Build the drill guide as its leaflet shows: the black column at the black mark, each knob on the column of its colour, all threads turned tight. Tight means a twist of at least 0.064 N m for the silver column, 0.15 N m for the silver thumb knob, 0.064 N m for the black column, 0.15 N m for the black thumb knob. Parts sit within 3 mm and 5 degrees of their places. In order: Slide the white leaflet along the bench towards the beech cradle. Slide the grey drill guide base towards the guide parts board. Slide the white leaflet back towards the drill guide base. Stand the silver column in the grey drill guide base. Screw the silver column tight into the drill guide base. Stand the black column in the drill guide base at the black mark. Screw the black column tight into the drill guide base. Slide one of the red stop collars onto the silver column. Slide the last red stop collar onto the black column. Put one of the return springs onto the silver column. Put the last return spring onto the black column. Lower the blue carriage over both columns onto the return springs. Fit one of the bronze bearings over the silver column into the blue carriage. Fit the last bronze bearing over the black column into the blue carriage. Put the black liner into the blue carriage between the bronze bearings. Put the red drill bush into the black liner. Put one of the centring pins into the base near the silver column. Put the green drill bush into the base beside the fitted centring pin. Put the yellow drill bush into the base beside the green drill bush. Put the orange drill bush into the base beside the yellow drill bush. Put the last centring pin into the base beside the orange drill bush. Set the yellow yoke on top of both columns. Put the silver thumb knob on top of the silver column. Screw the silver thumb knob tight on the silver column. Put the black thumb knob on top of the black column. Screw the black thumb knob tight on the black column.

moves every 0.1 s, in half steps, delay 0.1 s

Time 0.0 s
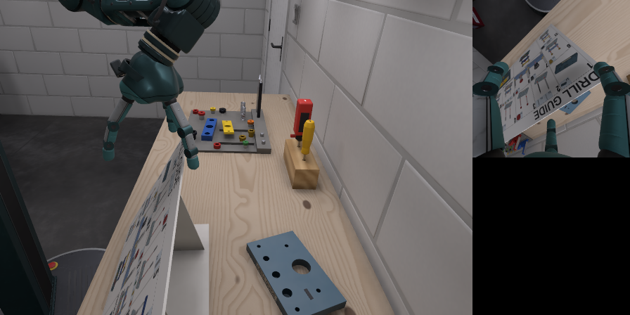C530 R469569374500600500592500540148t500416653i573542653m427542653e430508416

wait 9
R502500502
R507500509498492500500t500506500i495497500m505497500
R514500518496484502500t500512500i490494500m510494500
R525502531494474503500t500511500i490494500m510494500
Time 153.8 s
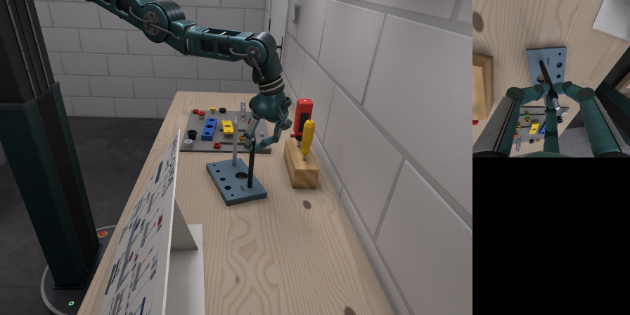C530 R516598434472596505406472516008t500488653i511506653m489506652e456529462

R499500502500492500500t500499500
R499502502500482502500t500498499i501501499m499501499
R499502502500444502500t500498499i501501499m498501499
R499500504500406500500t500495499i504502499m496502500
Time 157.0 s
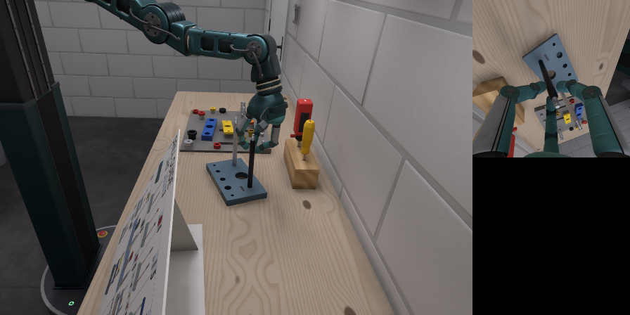C530 R516598434478596518426472561021t500482652i517510652m484509652e456530462

Rt500502500i498499500m502499500
Rt500504500i496498500m504498500
hold
Rt500504500i496498500m504498500
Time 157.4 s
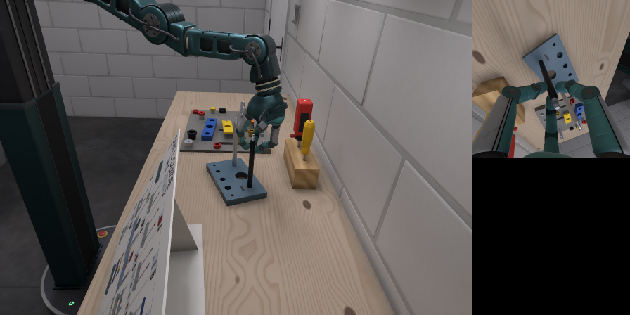C530 R516598434479596519426472561014t500485652i514508652m487508652e455530462

Rt500499500i496498500m504498500
Rt500499500i500500501m504498500
Rt500501500i499499500m501500500
Rt500508497i491495495m508496495
R500500500t500513494i485491491m513492491
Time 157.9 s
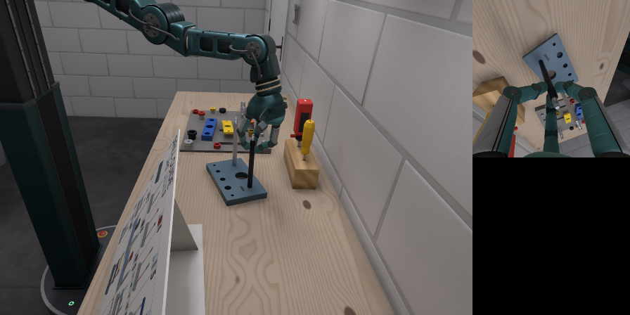C530 R515598434479596519426472561012t500485653i513508653m489506653e456530462

Ri485491491m514492491
R500498500500508500500
R498498500500548500500
R496498499500592500500
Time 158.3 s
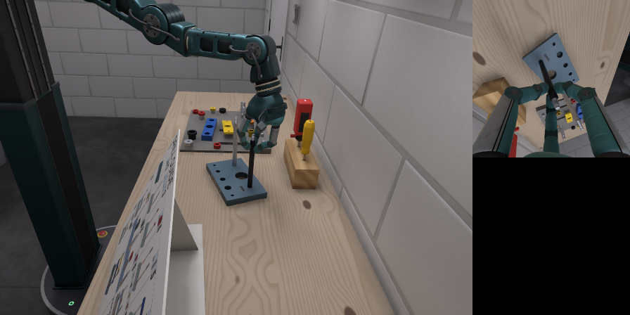C530 R515598434481596522436472571009t500486652i512507652m490506652e455530462

R494498499500614500500i485492491
R494498499500618502500t500513494i483491490m516491490
R494498501500618502500t500515493i481490488m517490489
R493498504500618502500t500515492i481489487m518490487
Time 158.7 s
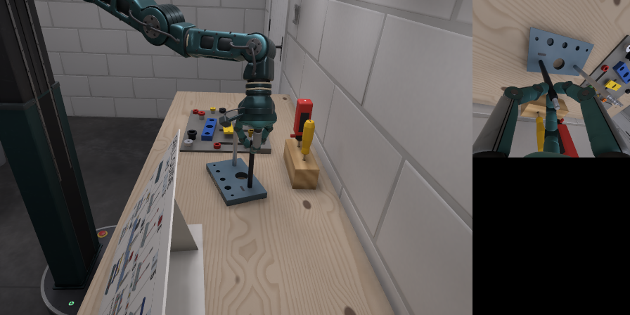C530 R515598434505596529513471595009t500487652i511507652m490506652e455530462

R493498506500618500500
R496498507500618502500
R496498507500618502500
R496498509500618500500
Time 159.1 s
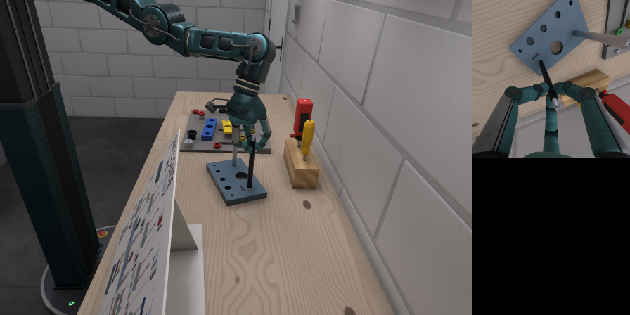C530 R515599434525596514582472550008t500487652i511506652m490506651e456529462

R498498509502618500500
R500498508502616500500
R500498508502616500500
R502498510502618500500
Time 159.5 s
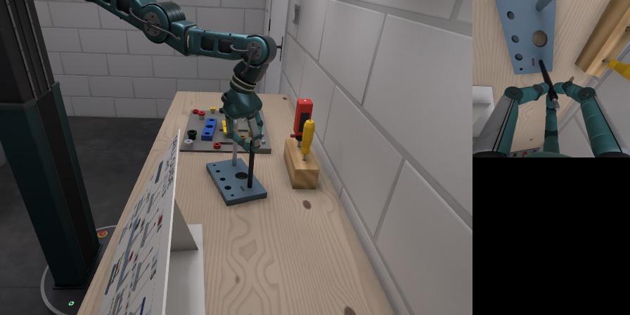C530 R515599434527596489590471468008t500487652i511506652m490506651e456529462

R504498507502618500500
R506498507501618498500i481490488m519490488
R506498507501618498500i481490488
R505498505501618498500i481491488m519490488
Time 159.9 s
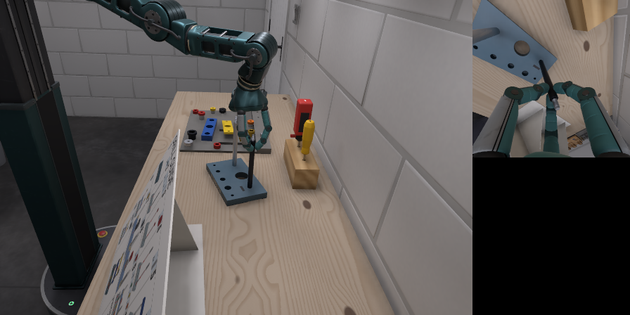C530 R515599434511596474542471414008t500487652i511506652m490506652e456528462

R507498503501618498500i480490488m519490488
R507498503500618498500i480490487m519490488
R506498501500618498500i480491487m518490488
R506498501500618498500i480491487m518490488
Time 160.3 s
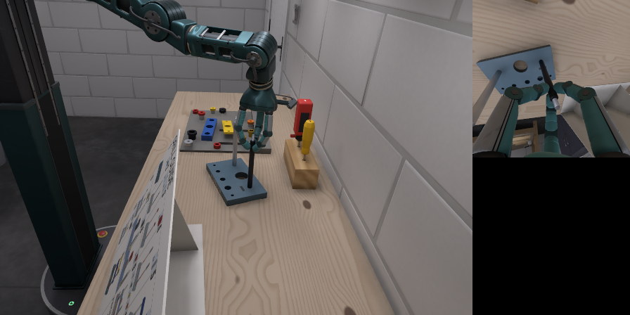C530 R515599434487596474461471413008t500487652i512507652m490505652e456528462

R506498499498620499500i480491487m518490488
R505498497498620499500i480491487m518491488
R503498497498620499500t500515492i480491487m518491488
R503498495498610499500i480491487m518491488
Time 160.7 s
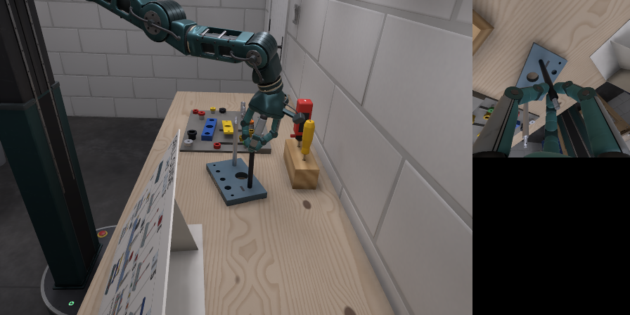C530 R515599434471596494407471476008t500487652i512507652m491505652e456528462

R501498498498570499500i480491487m518491488
Ri480491487m518491488
Ri480491487m518491488
R502498500498500499500i480491488m518491489
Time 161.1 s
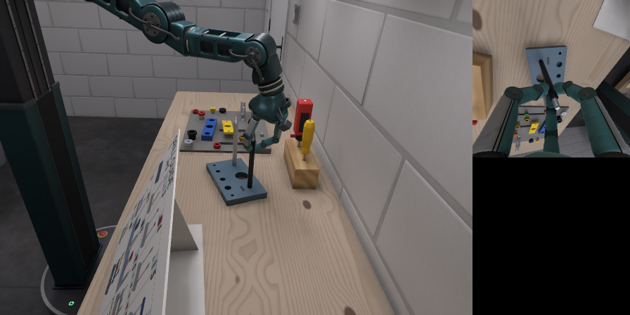C530 R515599434472596506406471516008t500487652i512507652m491505651e456529462

Ri480491488m518491489
Ri479491487m518491488
R500498500498498500500t500511494i484493491m514493492
R500498500498496500500t500504498i494498497m505498497
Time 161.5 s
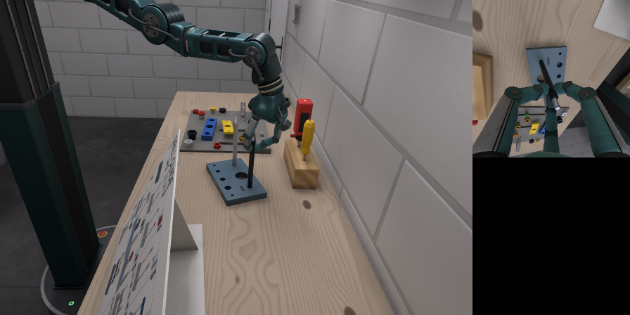C530 R515599434472596505405472516008t500487652i512507652m490505652e455530462

R500498500500494500500t500499500i501500500m499500500
R500498500500492500500t500499500i501501500m499501500
R500498500500482500500t500498500i501501500m499501500
R500500502498446500500t500498500i501501500m498501500
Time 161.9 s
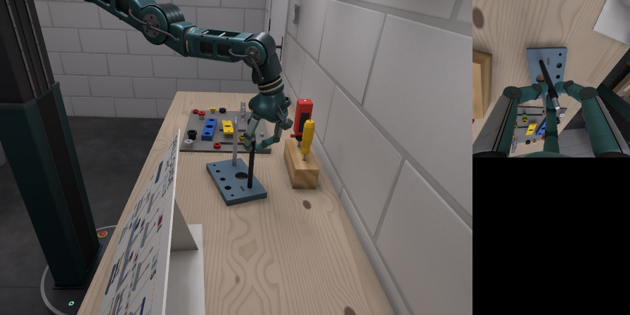C530 R515599434472596504405472511013t500485652i514508653m489507652e455530462

R499500504498408500500t500497499i502501499
R497500505500390500500t500499500
R497500503502388500500
R499500502500388500500
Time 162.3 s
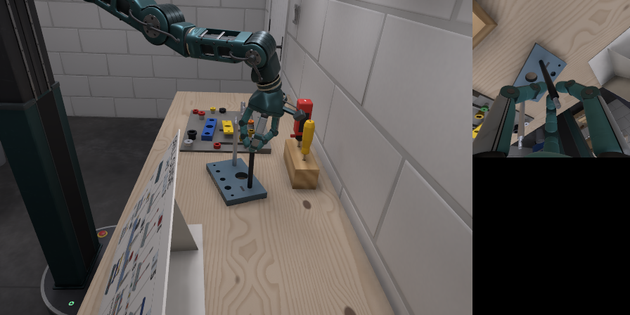C530 R515599435476596485419471449017t500483652i515509652m487507652e455530462

R496500501500388500500m498501500
R496500501500388502500t500499500m497502500
R496500501500388502500
R496498501500388500500
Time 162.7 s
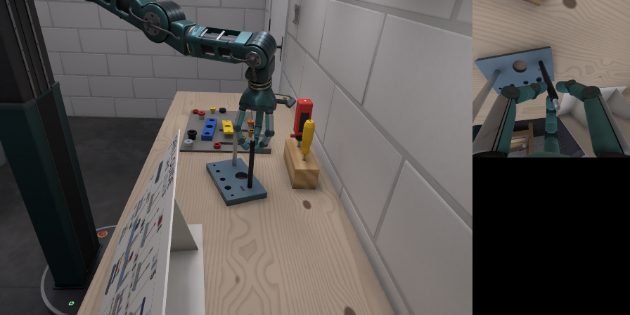C530 R515599434498596471494471404019t500482652i516509652m485509652e456528462

R494498501502396500500
R496498501500436502500
R498500500500478502500t500499500
hold
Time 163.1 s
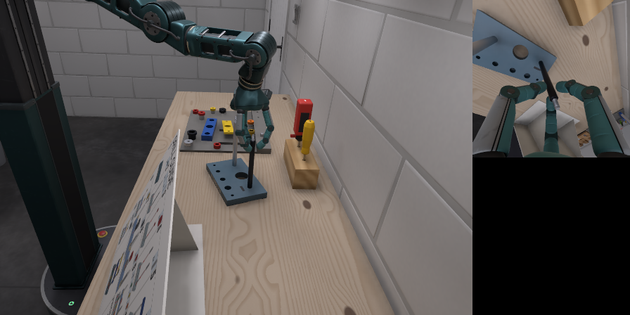C530 R515599435512596474541472413020t500482652i516509652m484509652e456529462

R500500500500500500500
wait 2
Rt500502500i499499500m502499500
Rt500504500i497498500m504498500
hold
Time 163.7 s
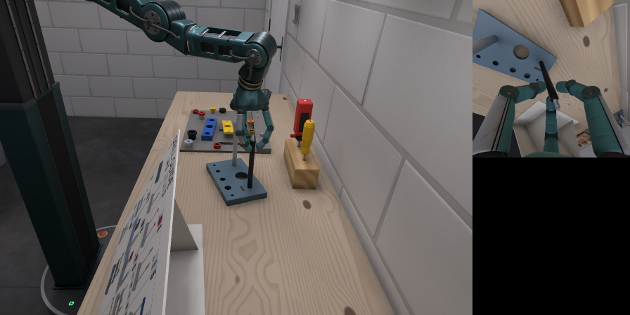C530 R515599435512596474541472413019t500482652i515509652m485509652e456528462

Rt500504500i497498500m504498500
Rt500504501i497498501m501500500
Rt500504501i497498501
Rt500502500i501501500
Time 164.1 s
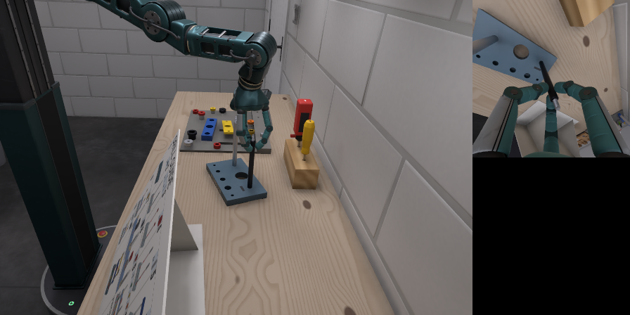C530 R515599435512596474541472413012t500486652i513507652m487508653e456528462

R500500500t500506496i491495494m511494494
Rt500511493i484491489m518490489
Rt500512493i482490489m519489489
R500498500500508500500
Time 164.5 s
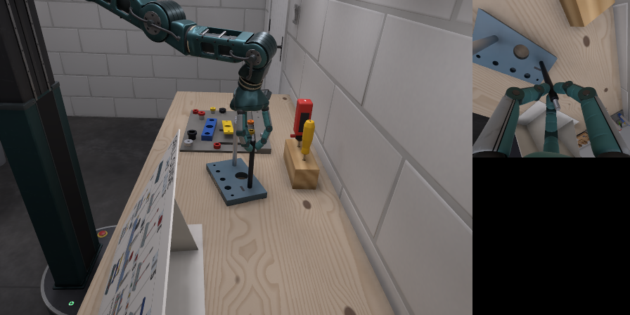C530 R515599435512596474541472413009t500489651i511507652m488507652e456529462

R502498500500548500500m518490489
R504498501500592500500t500512493i482490489
R506498501500614500500t500513493i481490488m520489488
R506498499500616498500t500515492i479488486m522488486
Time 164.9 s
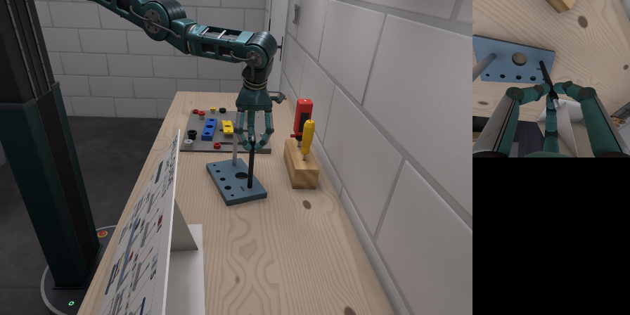C530 R515599435499596472499472404008t500489651i511506652m488507652e456528462

R503498497500616498500t500516491i477487485m524487484
R503498497500616498500i477488484
R501498498500618500500
R499498496498618500500
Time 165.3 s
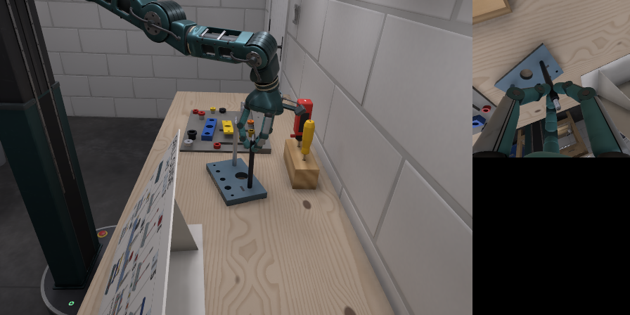C530 R516599434478596482426472439008t500490651i511506652m488507653e456529462

R497498497500618500500i477488484m525486482
R495498497498610499500
R494498499498570500500
R493498504498526500500t500512492i478489485m526486481
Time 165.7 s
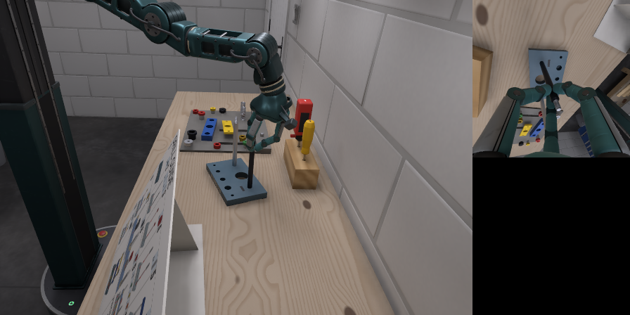C530 R516599433472596505405472514007t500492650i510506651m487508653e456529462

Rt500512493i478489485m527486481
R494498508i478489485m527486480
R497496503500500500500t500512494i478490486m528485480
Ri478490486m528486480
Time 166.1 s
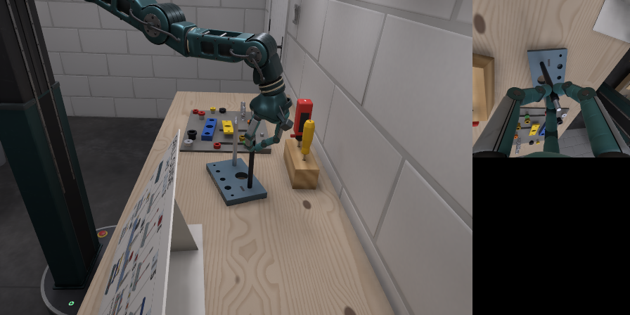C530 R516599433473596505405472516007t500492650i510506651m487508653e456529462

Ri477490485m527486481
Ri477490485m527486481
R499498502500500500500t500511493i477491485m528486480
Ri477491485m528486480
Ri477491485m528486480
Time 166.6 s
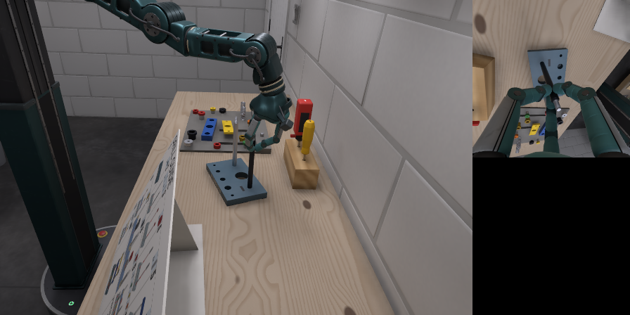C530 R516599433473596505405473516007t500492650i510506651m487508653e456529461

Ri477491485m528487480
R499498502500500500500i477492485m528487480
Rt499510494i477492485m528487480
R499498502i477492486m529487480
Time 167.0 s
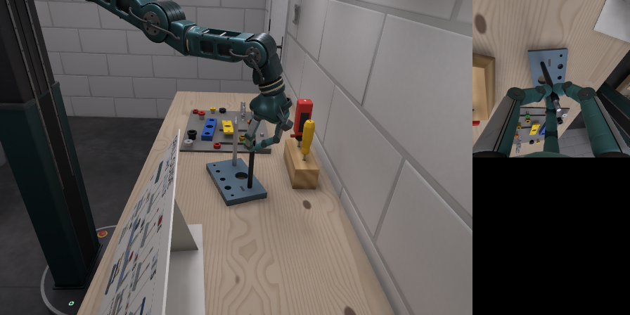C530 R516599433474596505405473516007t500492650i510506651m487508653e456529461

Ri477493486m529487480
Rt499510495i476493486m529487480
Rt500506497i486496493m517492490
R495498505499500502500t500501500i499500500m502499500
R494498508t500499500i501500500m499500500
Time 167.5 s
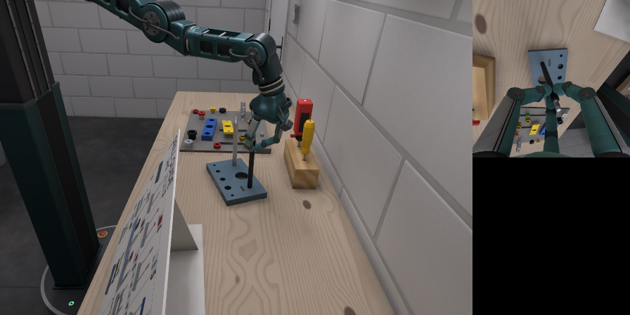C530 R516599433474596505405473516008t500492650i510506651m486508653e456529461

Rt500499500i501501500m499501500
R493500506500500502500t500499499i501500499m498501499
Rt500498499i501501499m498501500
Rt500491500i507504500m494504500
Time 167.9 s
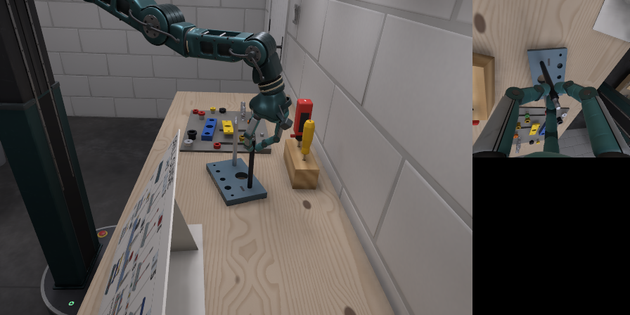C530 R516598434473596505405472516013t500488651i513508652m485509653e455530462

Rt500487500i510506500m493504499
Rt500487501m495503499
Rt500494501i504502500
R500494500t500499501i500500501
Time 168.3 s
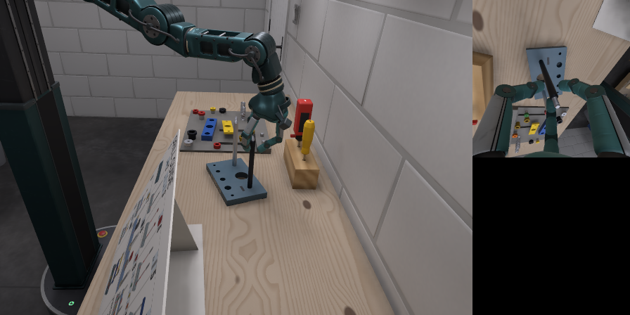C530 R515598434472596505405472516034t500475651i522513652m479512652e455531462

R500480500
R500460500
R500440500
R499438502
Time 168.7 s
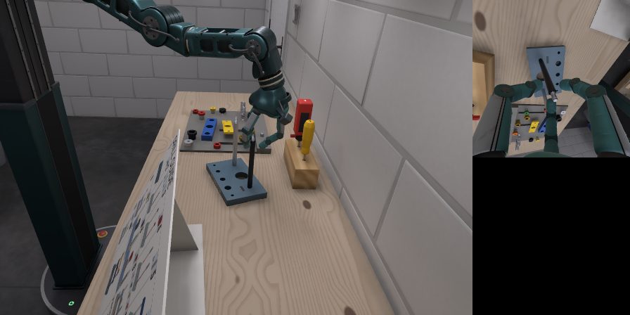C530 R516592434473596505405472516033t500475652i521512653m478512652e455532462

R499452506500498500500
R499476521500492498500
R500496545501484496500
R501512572500476492500
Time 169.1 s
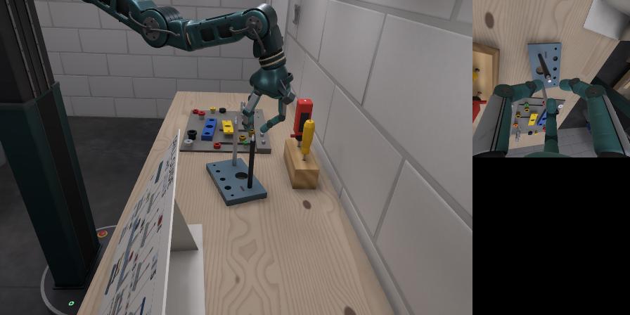C530 R516584436474596504405473514033t500475652i521512653m478512652e455533463

R501518598501468487500
R498520613500462484500
R495522618500458484500
R488530616501460485500
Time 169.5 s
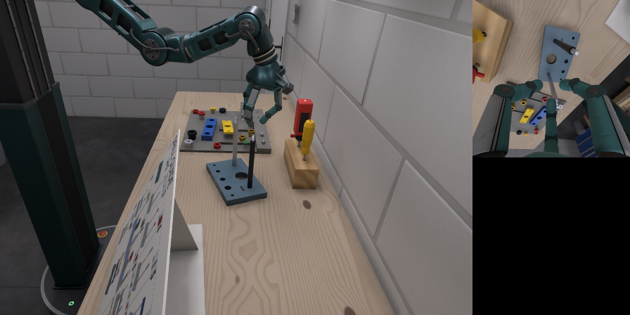C530 R516588459484599498402484487033t500475652i521512653m478512652e447552478

R476540608503462485500
R460550598503466487500
R442560586504470491500
R430568570505476495500
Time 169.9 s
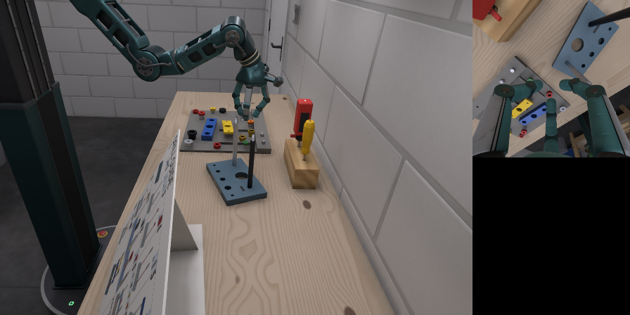C530 R510597481496600496408495461033t500475652i521512653m478512652e433566488

R421572558505480497500
R423572547505482497500
R433568538506486499500
R449560529504490499500
